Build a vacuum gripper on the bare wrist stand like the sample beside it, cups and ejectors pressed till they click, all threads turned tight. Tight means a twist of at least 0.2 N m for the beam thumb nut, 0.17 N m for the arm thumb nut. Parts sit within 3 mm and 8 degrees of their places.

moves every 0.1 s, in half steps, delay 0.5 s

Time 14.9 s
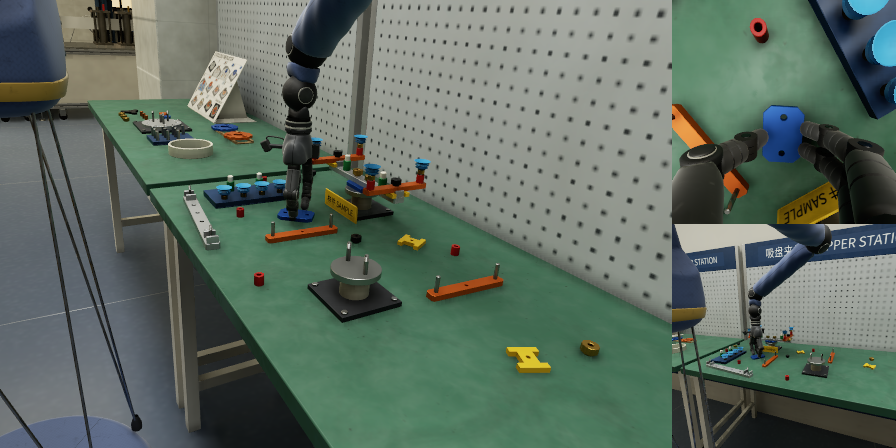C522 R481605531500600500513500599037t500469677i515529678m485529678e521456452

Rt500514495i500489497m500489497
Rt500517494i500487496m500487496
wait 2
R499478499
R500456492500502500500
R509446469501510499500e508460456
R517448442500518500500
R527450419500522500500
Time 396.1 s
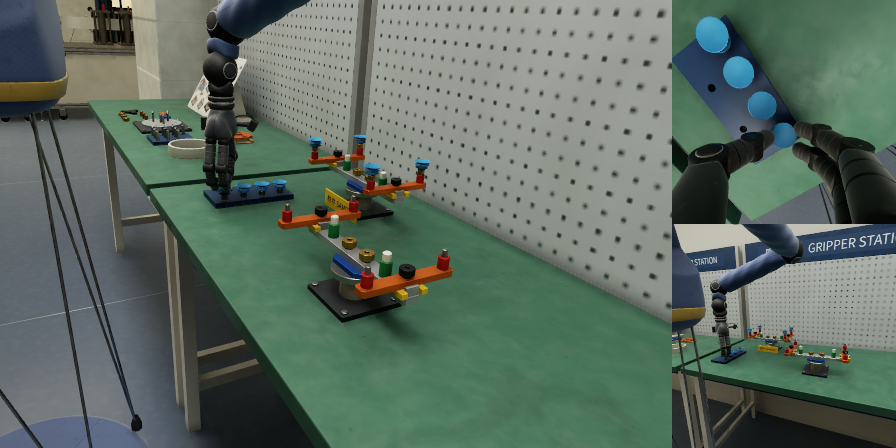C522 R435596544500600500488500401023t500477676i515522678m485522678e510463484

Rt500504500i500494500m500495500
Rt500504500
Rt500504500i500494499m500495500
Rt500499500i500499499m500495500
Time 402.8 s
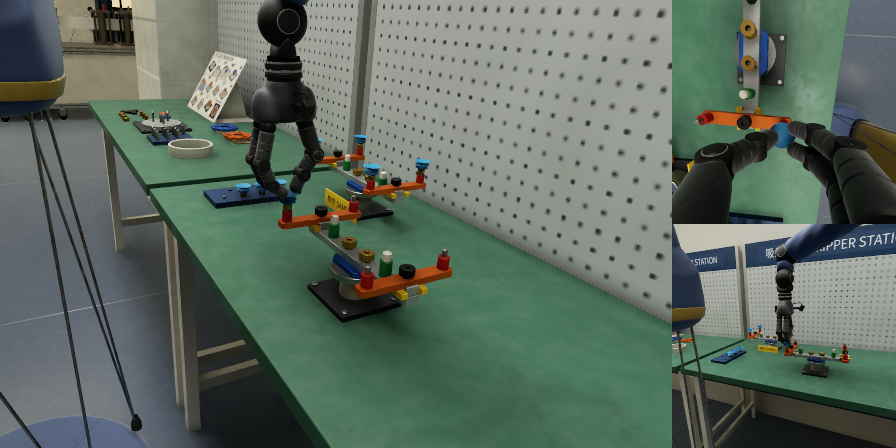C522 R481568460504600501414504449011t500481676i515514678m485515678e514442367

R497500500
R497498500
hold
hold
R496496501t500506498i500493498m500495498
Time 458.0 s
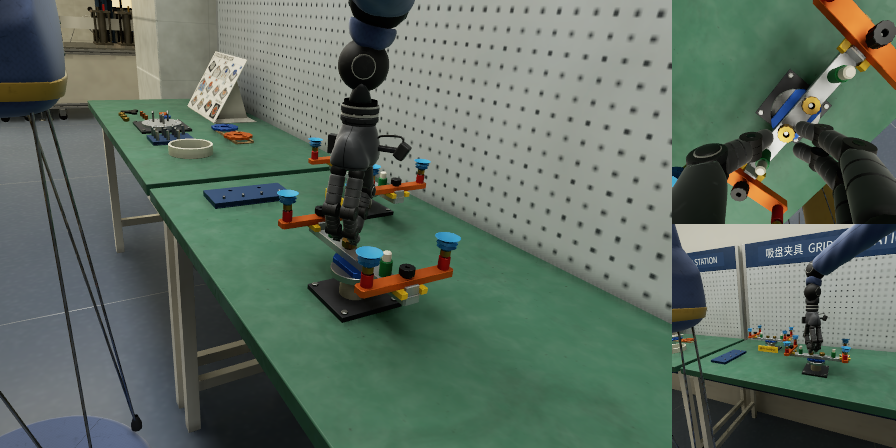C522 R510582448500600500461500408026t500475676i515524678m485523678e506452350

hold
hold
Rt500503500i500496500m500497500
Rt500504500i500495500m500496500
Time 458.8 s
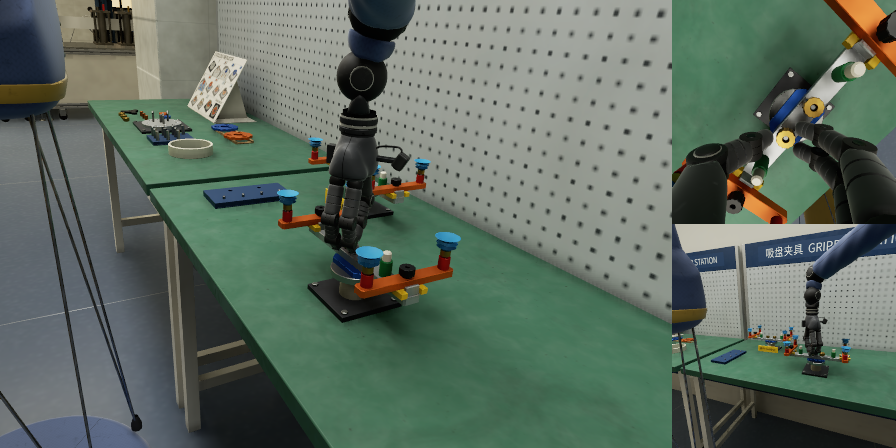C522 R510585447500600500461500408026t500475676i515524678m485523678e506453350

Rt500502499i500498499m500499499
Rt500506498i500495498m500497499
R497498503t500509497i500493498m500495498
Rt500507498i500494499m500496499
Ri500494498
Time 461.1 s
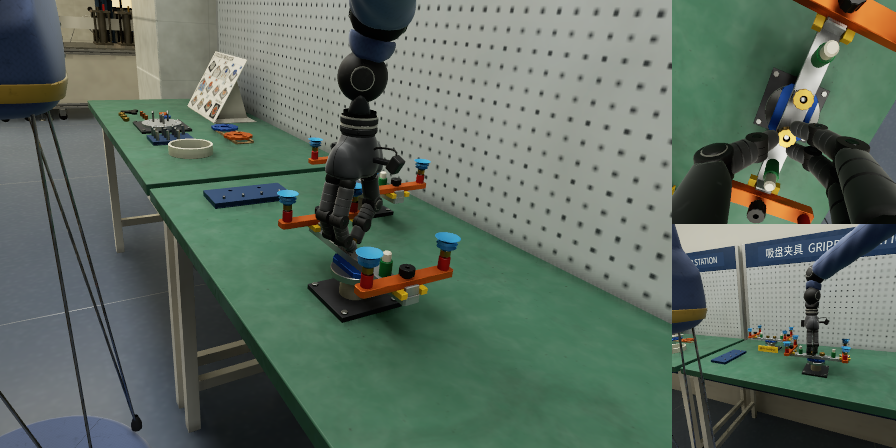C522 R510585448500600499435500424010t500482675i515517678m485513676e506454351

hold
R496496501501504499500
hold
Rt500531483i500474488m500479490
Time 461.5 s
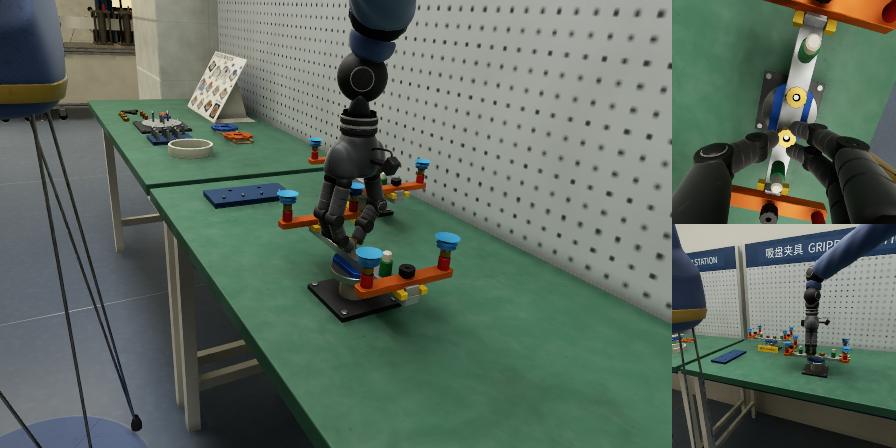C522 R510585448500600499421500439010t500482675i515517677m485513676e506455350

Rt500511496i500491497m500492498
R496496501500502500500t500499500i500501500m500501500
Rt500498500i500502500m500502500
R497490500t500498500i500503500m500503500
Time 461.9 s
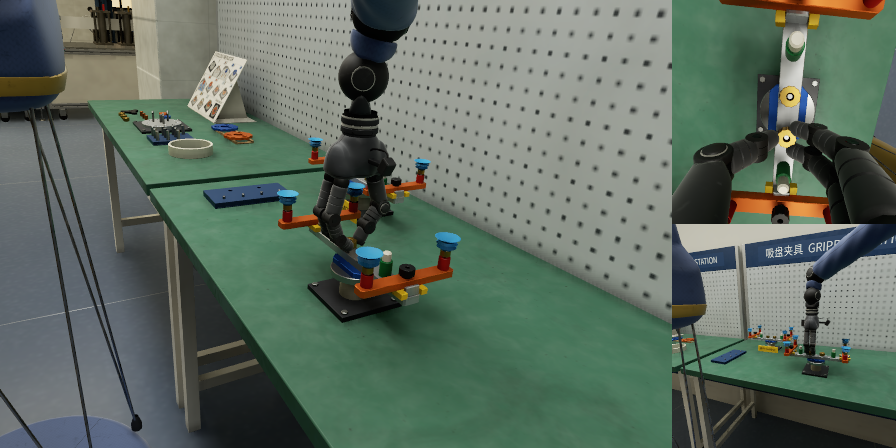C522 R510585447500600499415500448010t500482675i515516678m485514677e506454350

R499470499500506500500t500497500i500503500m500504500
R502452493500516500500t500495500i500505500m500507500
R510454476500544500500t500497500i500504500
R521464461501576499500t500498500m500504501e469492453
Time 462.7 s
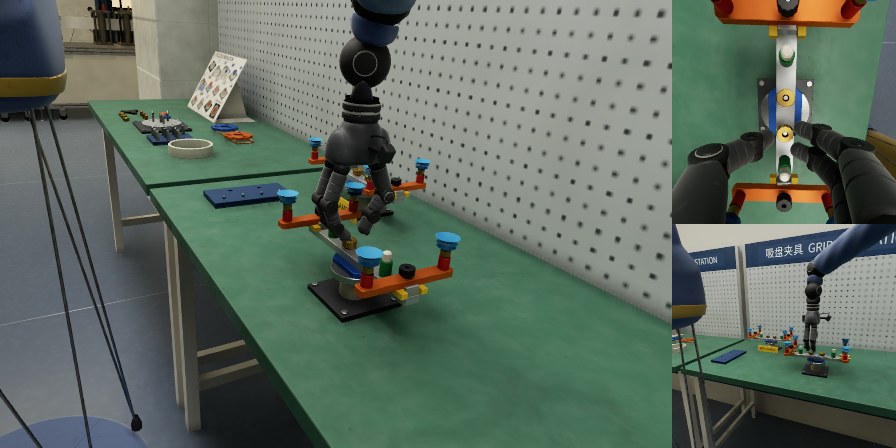C522 R511579446500600500410500457024t500475676i515523678m485521677e505453348

R530476441500612500500e462500454
R533476441500610500500
R528478446500602500500
R525480451499592499500
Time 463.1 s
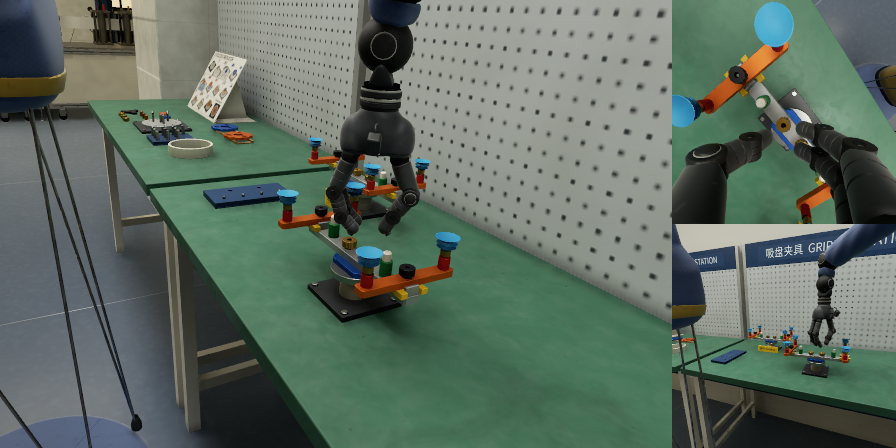C522 R518572434500600500405500530027t500474676i515524678m485524678e497451337

R518482461499574499500
R513488473500554500500
R506500486500530500500
R500510497
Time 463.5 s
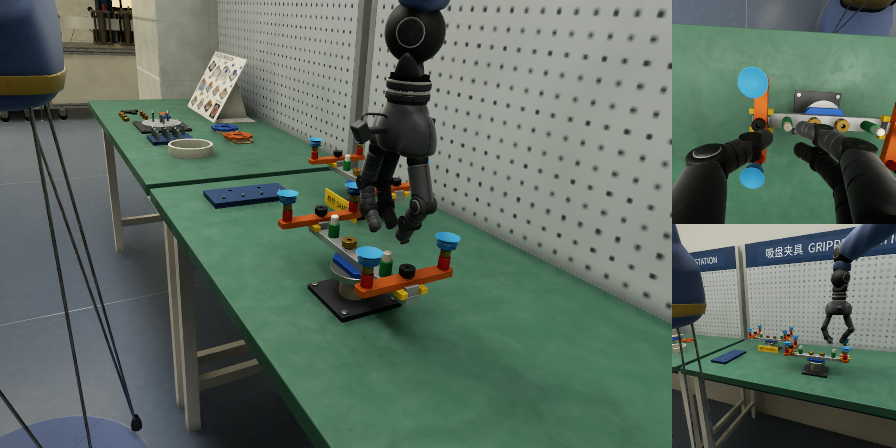C522 R525568421500600501458499591027t500474676i515524678m485524678e489451326

R497512500
R499506501
R497502503
R496500501
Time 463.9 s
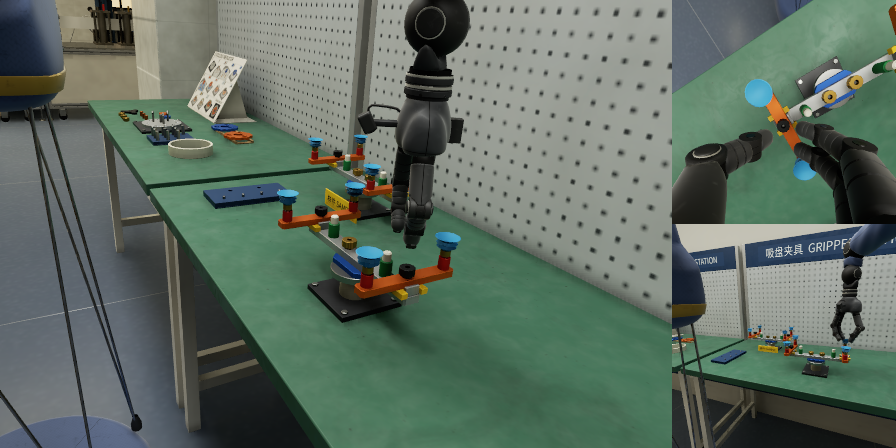C522 R529565413500600501508499600027t500474676i515524678m485524678e483452320

hold
hold
hold
R499516501t500502499i500498499m500498499e500520500
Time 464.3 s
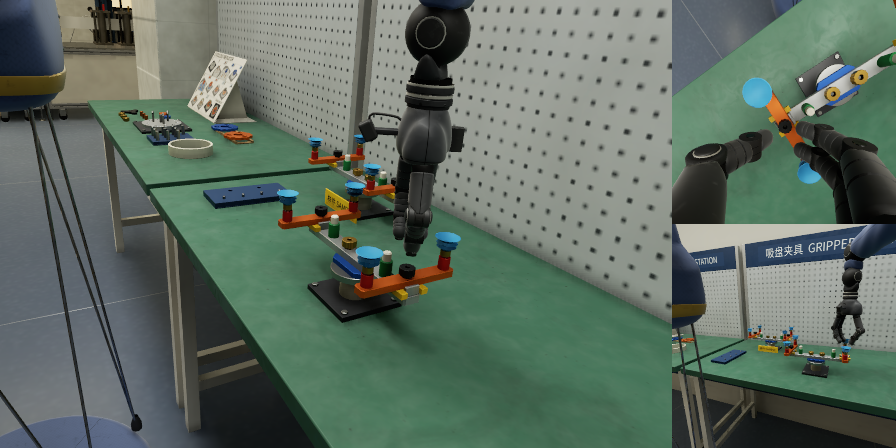C522 R530568413500600500509500600027t500474676i515524678m485524678e483453320

R499534501t500509498i500492498m500492498e503524503
R499538499t500503499i500497499m500497499e506516503
R500532500t500510497i500491498m500491498
R497528500t500496502i500503501m500503501
R494518500
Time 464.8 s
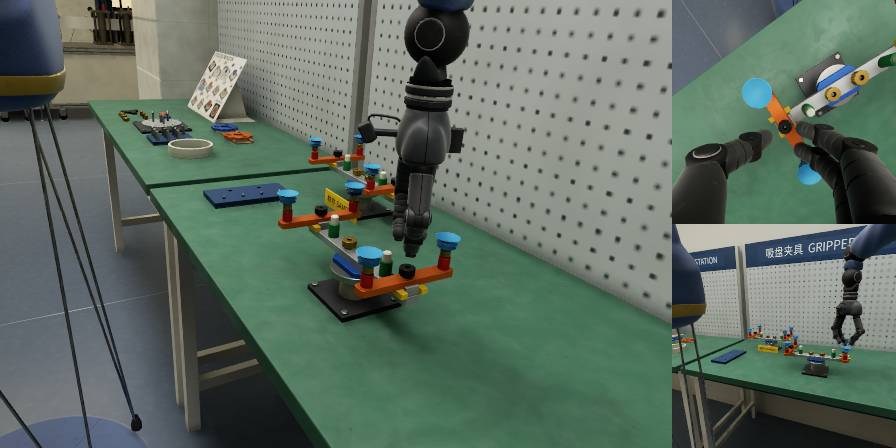C522 R529568413500600500509500600027t500474676i515524678m485524678e483453320

R496506501
R497500503
hold
R497498500
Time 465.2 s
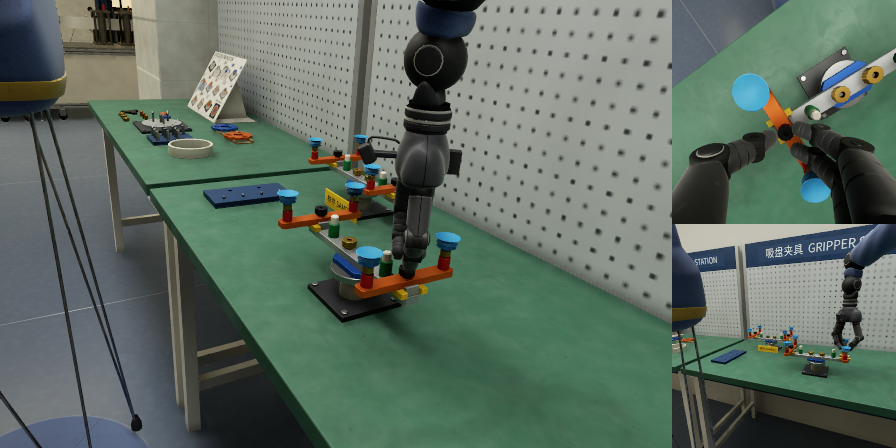C522 R530576413500600500509500600015t500481674i515519677m485519677e484457321

hold
hold
Rt500505500i500497500m500497500
R497496500i500496500m500496500
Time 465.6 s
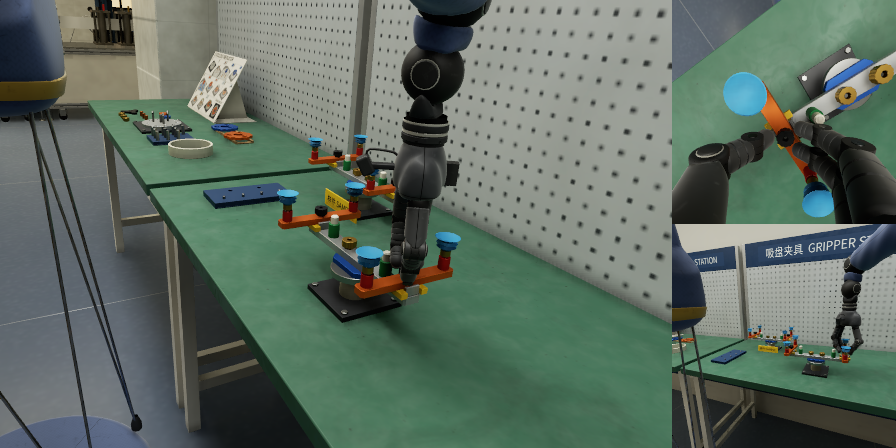C522 R530579413500600500509500600023t500476677i515522678m485522678e485457322

Rt500505500i500496500m500496500
Rt500505500i500496500m500496500
Rt500501500i500496500m500496500
Ri500499500m500501500
R497498500497498500500t500508497i500496498m500496498
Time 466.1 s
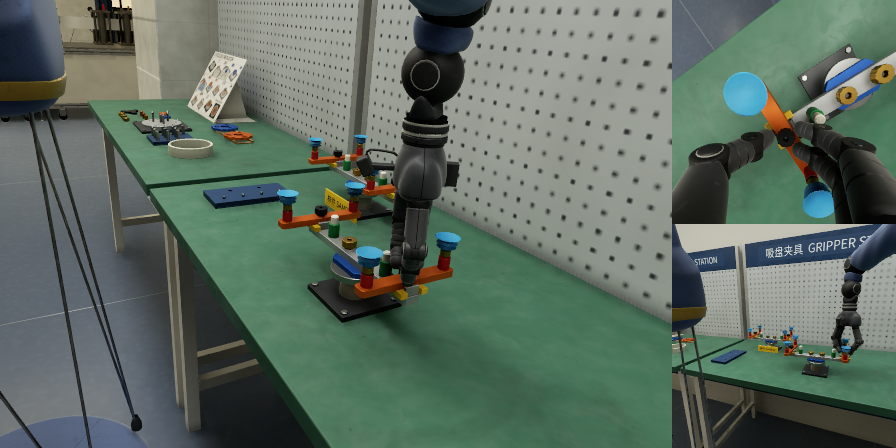C522 R530580413500600500509500600022t500477677i515522678m485522678e485458322

R497498500497484500500t500522490i500486494m500485494
R499498501500464500500t500534481i500475488m500474488
R499496501500442500500t500536479i500472487m500472487
R497496503500428500500t500537477i500470485m500472486
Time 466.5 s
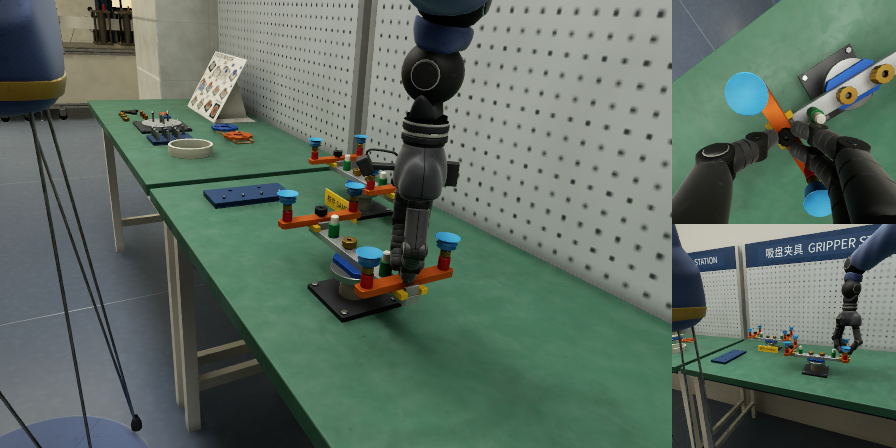C522 R530579413500600500509500600014t500481677i515518678m485518678e484458322

R498496504500436500500t500539475i500468484m500469484e504494502
R498494504500452500500i500471485
R498494504500474500500
hold
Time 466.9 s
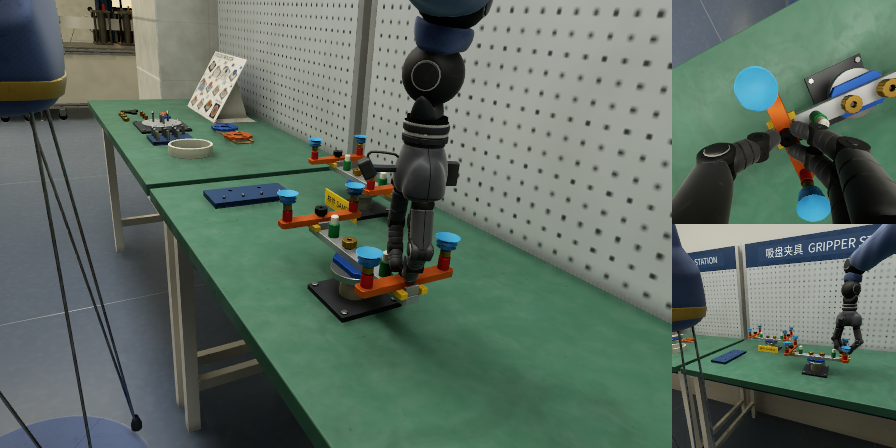C522 R530580412500600500490500599009t500484676i515517677m485516677e485458322

R497494503500498500500
hold
hold
R497496503500482500500
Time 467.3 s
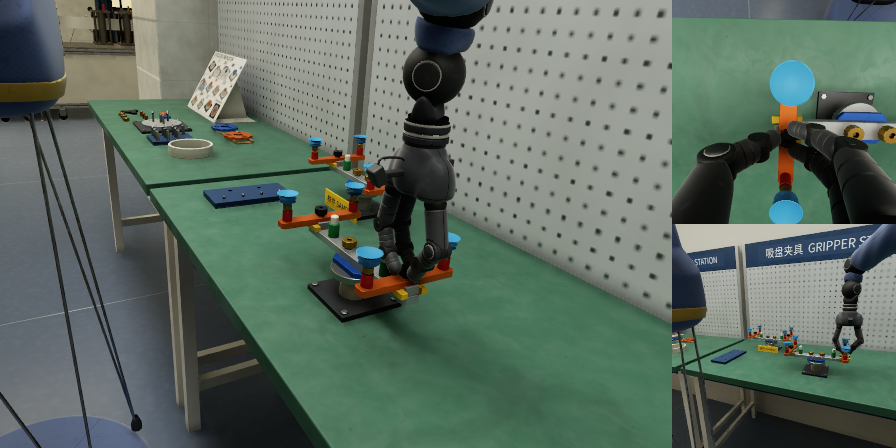C522 R530580412500600500450500587007t500485675i515514676m485516677e485457322

R497496503500462500500
R497494503499442499500
R498494504499428499500
R497496503499436501500
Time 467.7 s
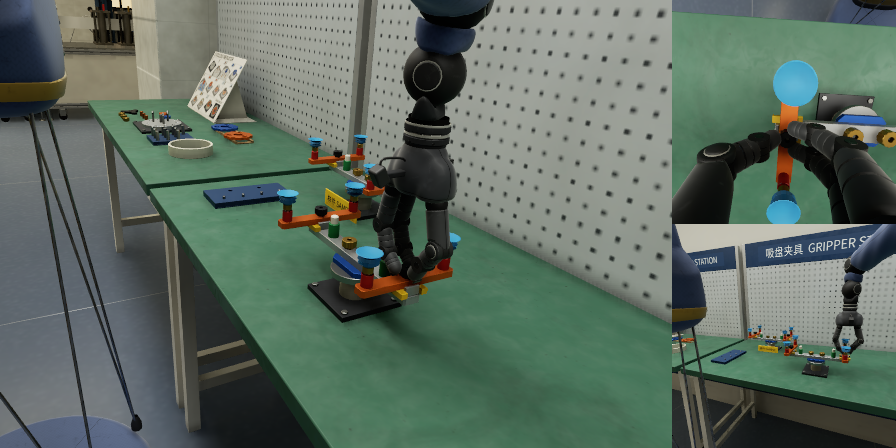C522 R530580412500600500449500586007t500485675i515514676m485516677e485457322

R497496503499452501500
R496496504500474500500
hold
hold
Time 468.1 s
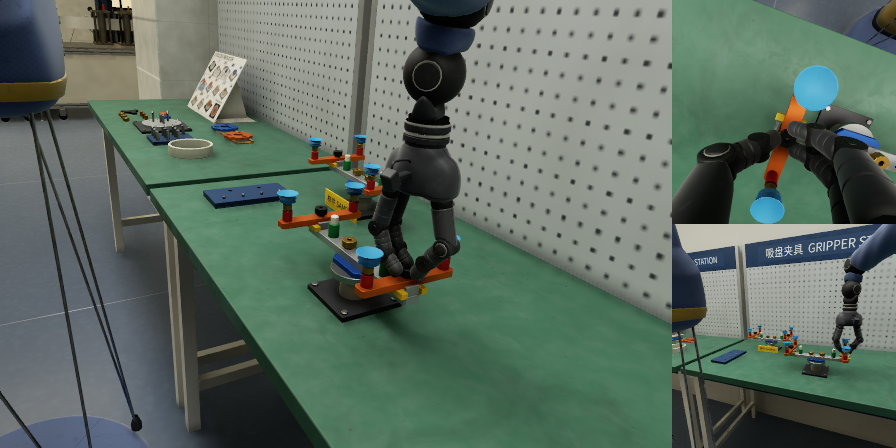C522 R530580412500600500424501565007t500485675i515513676m485516677e485457322

R496494501t500531483i500479490m500475489
R496494501500502500500t500511495i500493497m500491497
R496496501500508500500t500499500i500501500m500501500e503494500
R496496501500518500500t500498500i500502500m500502500
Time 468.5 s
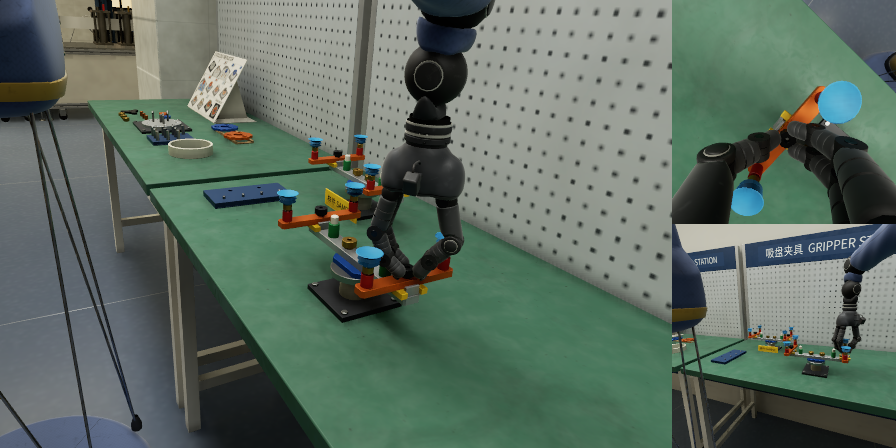C522 R531580413500600500408500540007t500485675i515513676m485516677e485457323

R496494501500540500500t500498500i500503500m500503500
R496494501500562500500t500497500i500504500m500503500
R496494501500568500500t500491500i500510501m500509500
R494496500500560500500t500490500i500512501m500507500
R490496496500536500500t500493500i500508501
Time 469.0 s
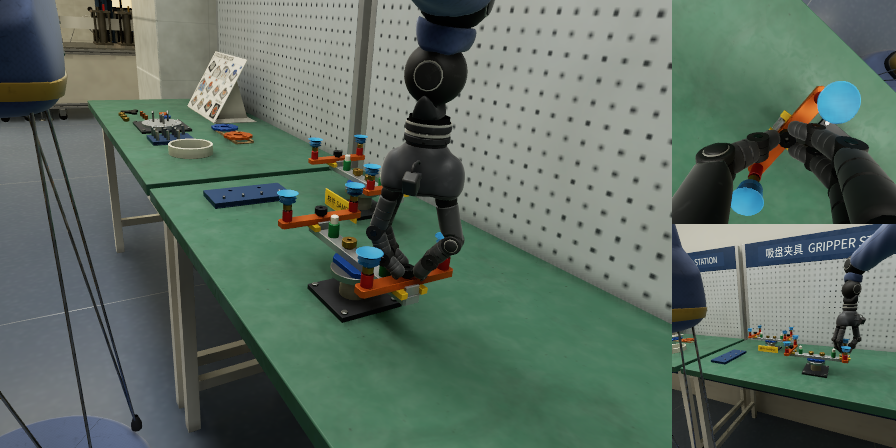C522 R531580413500600500409500542010t500483676i515514677m485517677e485457322

R485496493t500498500i500503500
R479496490
R476496490
R473500489
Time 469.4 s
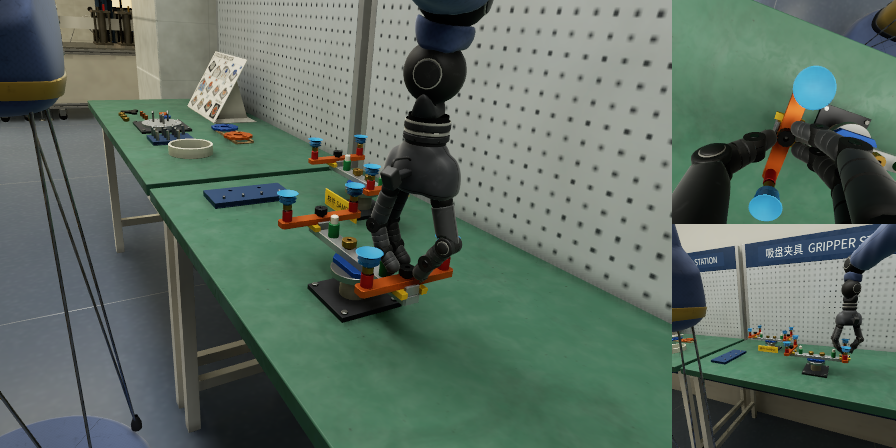C522 R530579413500600500432500573021t500478676i515520677m485522678e485457322

R472504491
R475510494
R480512497
R487510498
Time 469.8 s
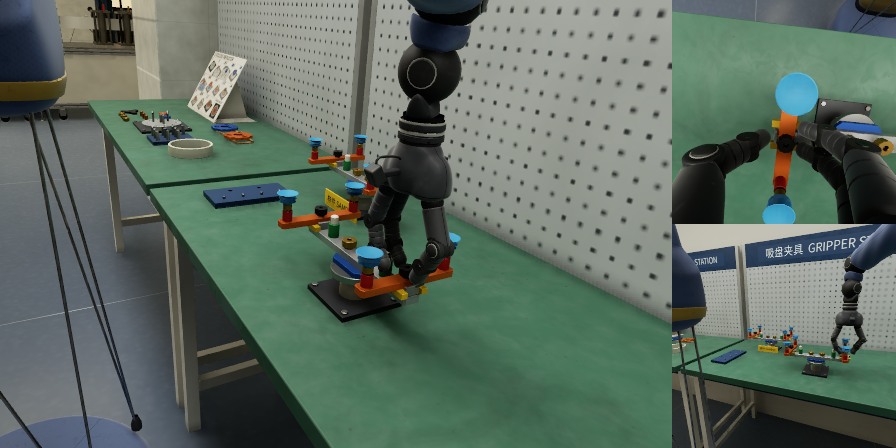C522 R528579411500600500445500583033t500471676i515527678m485527678e483458320

R494508500
hold
hold
hold
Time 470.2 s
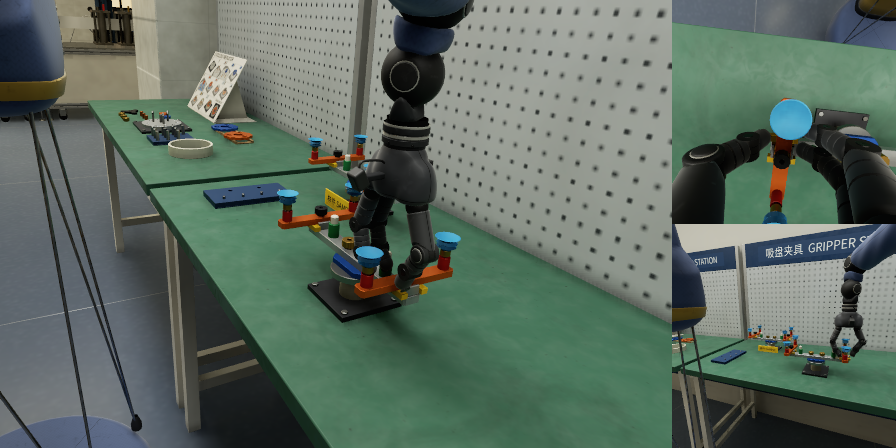C522 R523580409500600500445500583033t500471676i515527678m485527678e480458317

R497496497
R500496494
R502496493
R500498494
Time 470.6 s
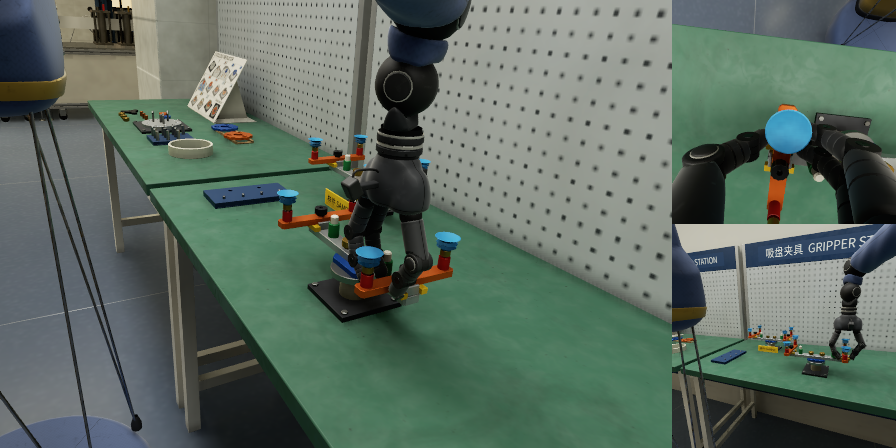C522 R521583409500600500444500583033t500471676i515527678m485527678e480459317

R500498497
hold
Ri500498500
hold
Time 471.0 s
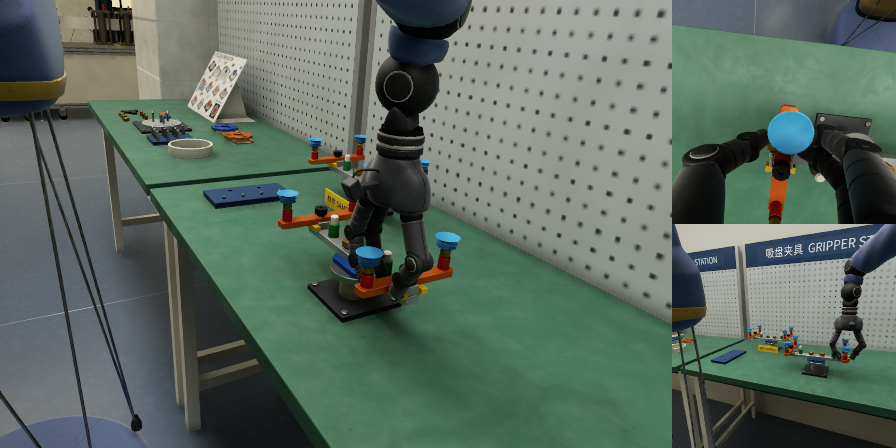C522 R521583408500600500444500583033t500471676i515527678m485527678e479459317

Ri500497500
hold
Rm500499501
Ri500496500
hold
R499498496
R500498494i500496499
R499498496499500499500
Rm500498499
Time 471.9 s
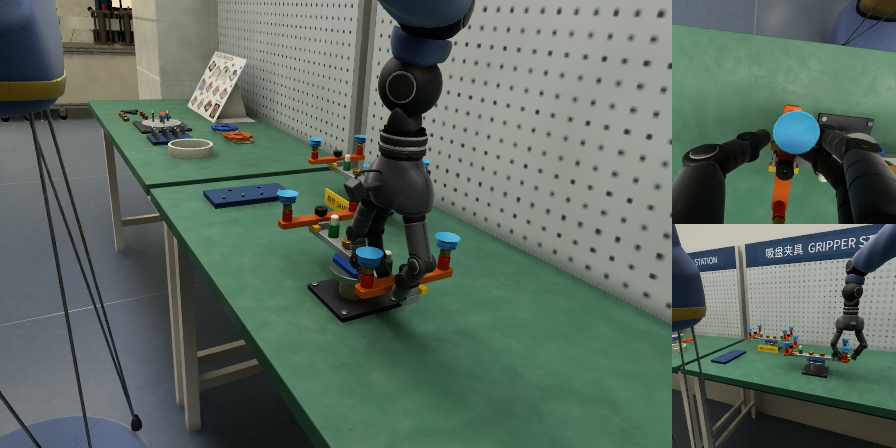C522 R522583407500600500444500583034t500471676i515529678m485528678e479459316

Ri500494499
Ri500494498
Ri500493498m500497499
hold
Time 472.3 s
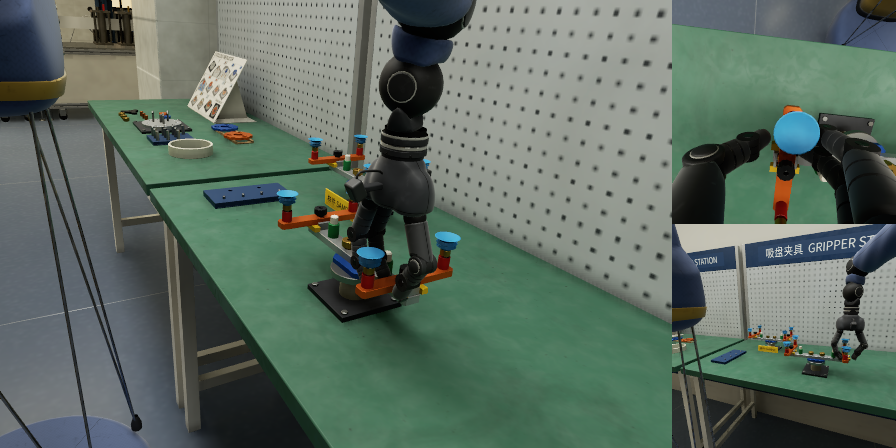C522 R522583407500600500445500583035t500471676i515529679m485528679e479459316

Ri500493498m500496499
hold
Ri500493498
Ri500493498
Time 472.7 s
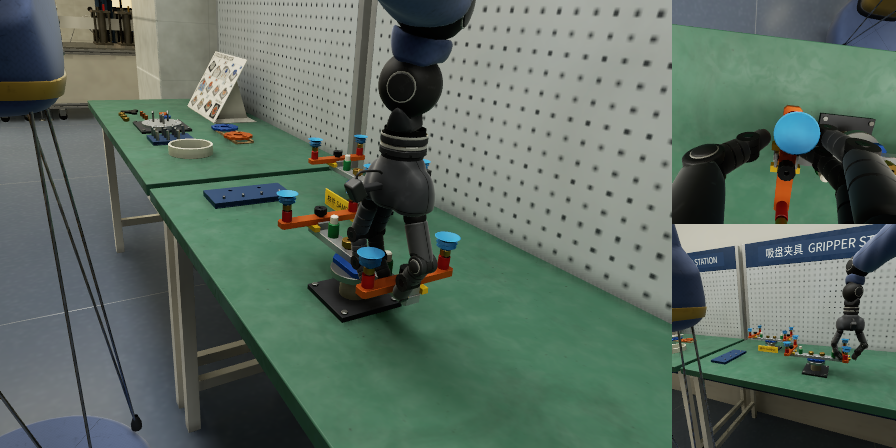C522 R522583407500600500445500583035t500471676i515529679m485528679e479459316

hold
Ri500493498
hold
Ri500492498m500496498
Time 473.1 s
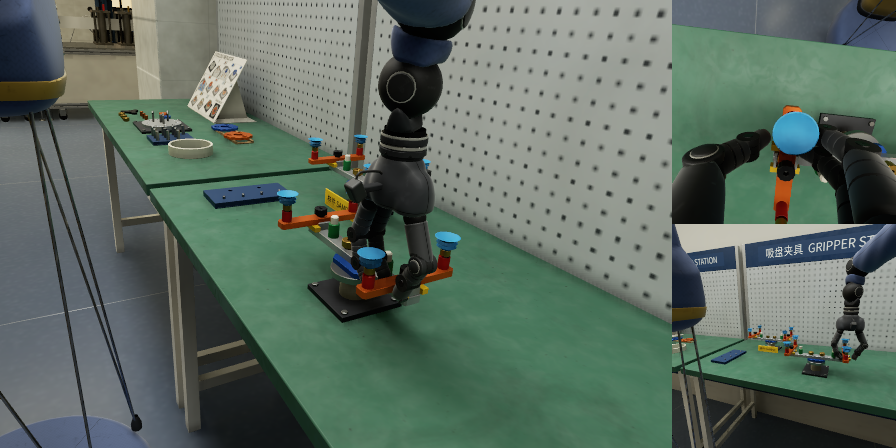C522 R522583407500600500445500583034t500471676i515528678m485528678e479459316

R500496497
hold
hold
Rm500496499
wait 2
R496496501i500491498m500496500e503492500
R493496507e504494504
R493494510
R493494510
R497488508i500496499m500502500
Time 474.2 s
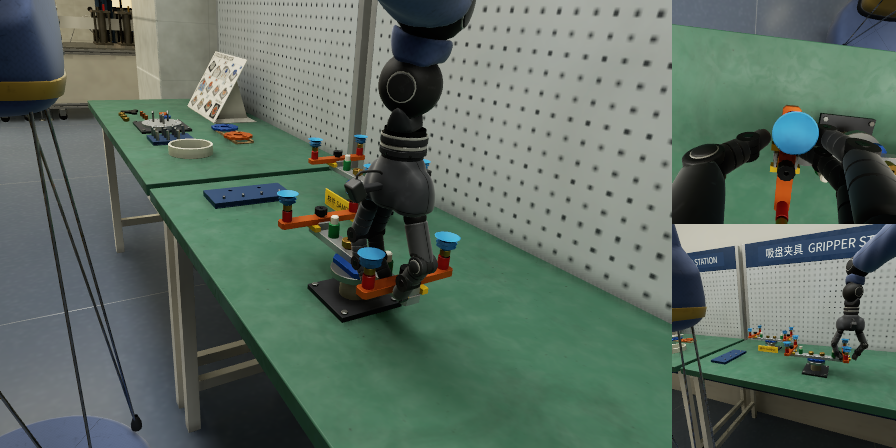C522 R522583407500600500445500583034t500471676i515528678m485527677e479459316

R500484506i500499499
R506484506i500502500m500503500
R510484507i500506501
R518486510
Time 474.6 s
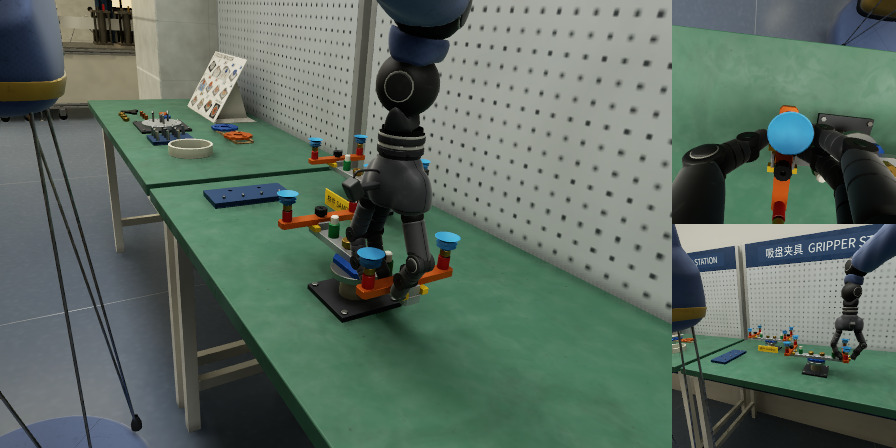C522 R522583408500600500445500583030t500471676i515524677m485524678e479458317

R522490512i500504501
R524494513
R521496513
R514498512
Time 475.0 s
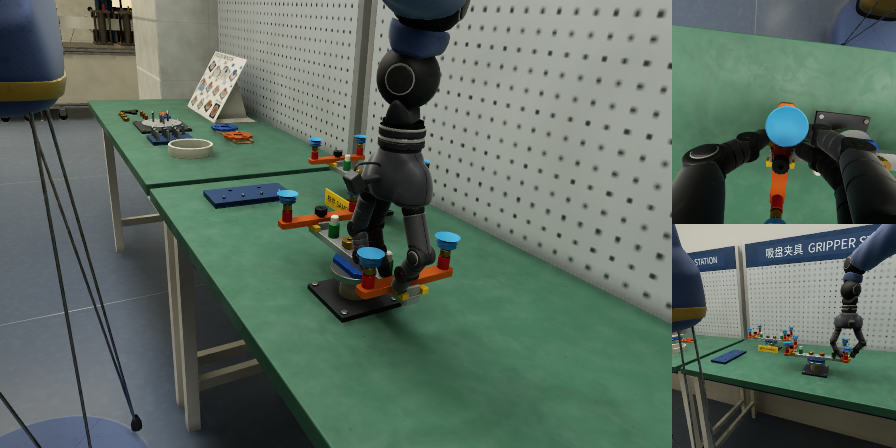C522 R522581409500600500445500583030t500471676i515521676m485526678e480458317

R508498509
hold
hold
hold
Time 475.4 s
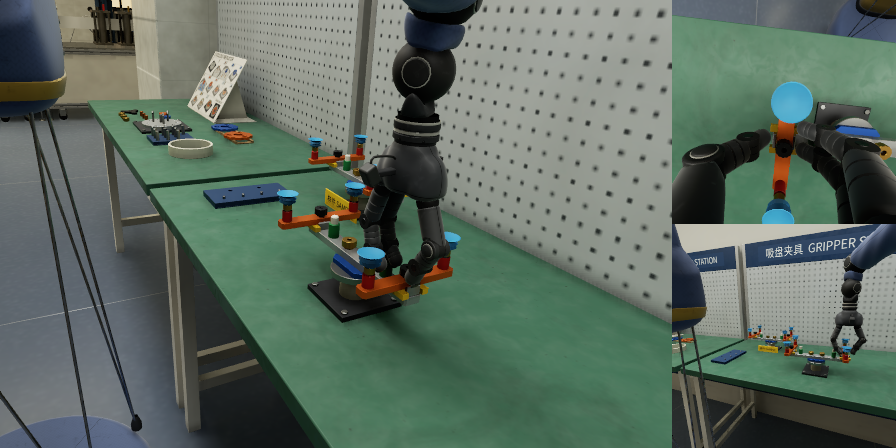C522 R527579411500600500444500583033t500471676i515526678m485527678e483457320

R497496503500496500500t500504500i500497500m500496500
R497496503500492500500
R497496503500480500500t500500501i500500501m500501500
R499496501500466500500t500510497i500493498m500493498
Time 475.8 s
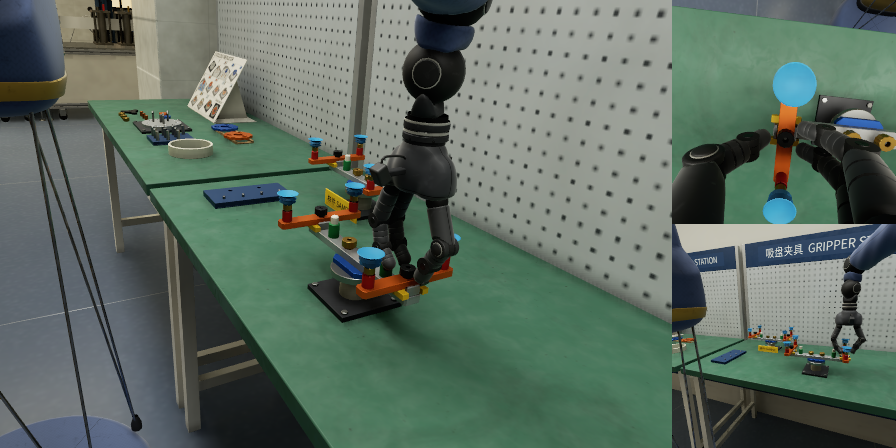C522 R530579413500600499444500583033t500471676i515526678m485527678e485457322

R499498501500456500500t500502500i500498500m500499500
R497498503500452500500t500509497i500493498m500493499e503494500
R497498503500450500500t500497501i500502501m500501501
R497498503500450500500t500496501m500502501
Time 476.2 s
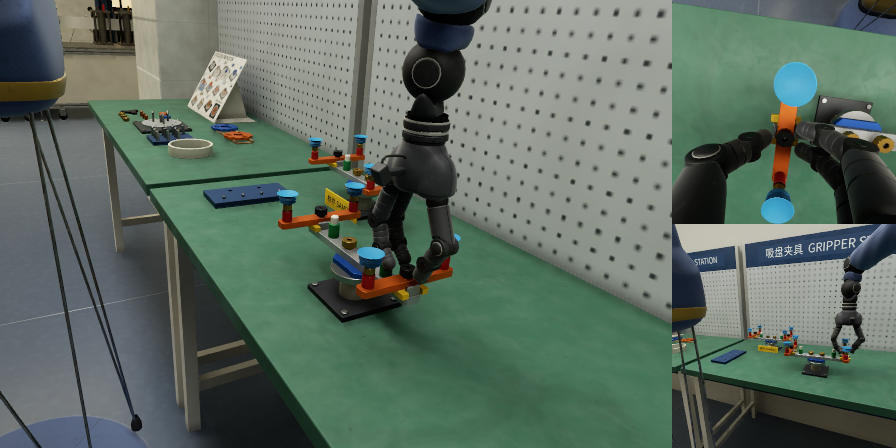C522 R530579413500600500442500581028t500474676i515524678m485524678e485457322

R496500501500468500500t500495502
R497498500t500498501
hold
Rt500501500
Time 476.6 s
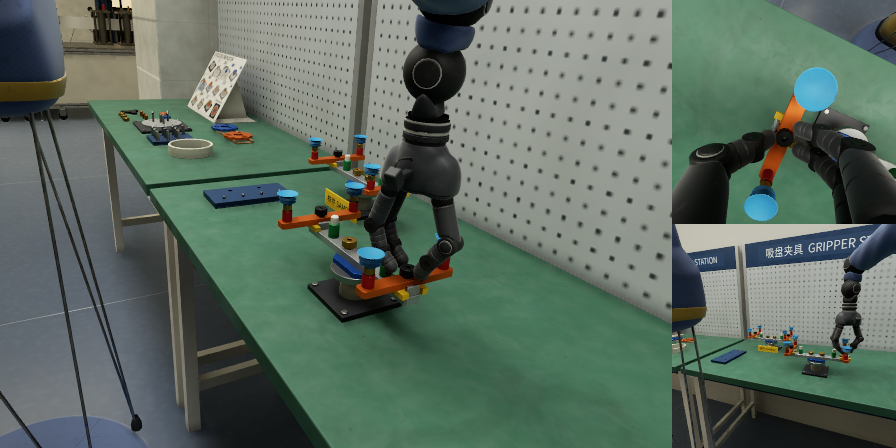C522 R530579413500600500420500560019t500479675i515520677m485521677e485457323

Rt500505500i500496500m500496500
R499496501t500506500
R501496501t500506500i500495500m500496500
Rt500500499i500495500m500496500
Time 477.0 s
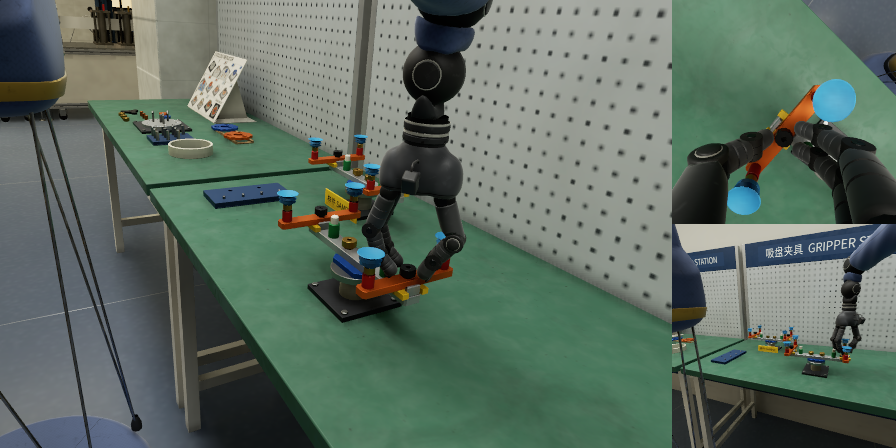C522 R530580413500600500408500539025t500475677i515522678m485522678e486457323

Rt500499499i500495500m500496500
R499496501499500499500i500501500m500495500
Ri500501500m500495500
Rt500507498i500493498m500494498
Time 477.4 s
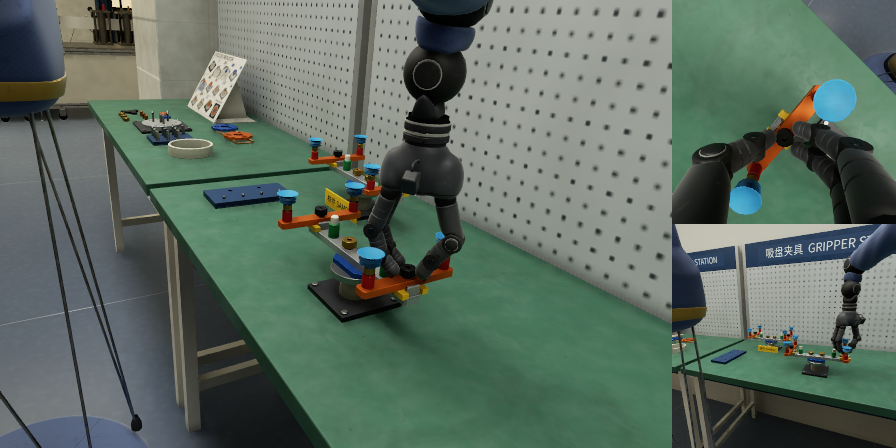C522 R530579413500600500408500539018t500479677i515519678m485519678e486457323

R497498500t500524490i500479492m500482492
Rt500536479i500468484m500471484
R497498500500506500500t500538476i500466482m500468482
R497498500500524500500t500532482i500471486m500472486
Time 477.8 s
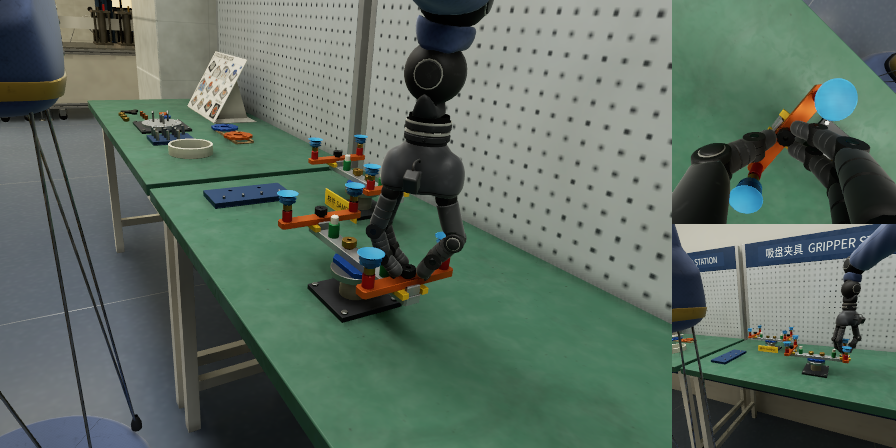C522 R531579413500600499408500539016t500479676i515518679m485516678e486457323

R496496501500536500500t500527486i500475488m500476488
R496496501500530500500t500525487i500476489m500477489
R496498501501528499500t500526486
R496498501501548499500t500530483i500472486m500473486
